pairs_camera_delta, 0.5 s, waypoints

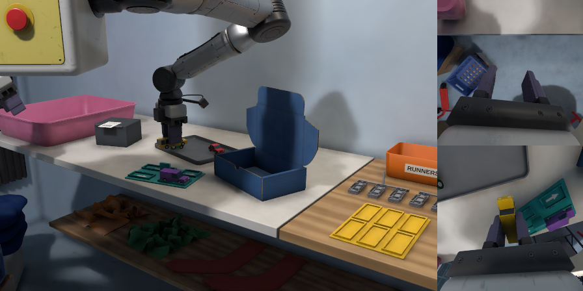R -134 -21 1293, 2 96 28, 57 22 -79, 23. L -573 -108 1252, 32 78 53, 67 21 -72, 50. Base. Camera 431, -1 -96 -28

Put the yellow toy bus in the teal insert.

R: position x=-31 y=+18 z=-34 rotation rx=+0.6 ry=+49.9 rz=+14.7 grip=-10 | L: position x=+0 y=+0 z=+0 | base forward=+0 left=+0 turn_left=+0.0
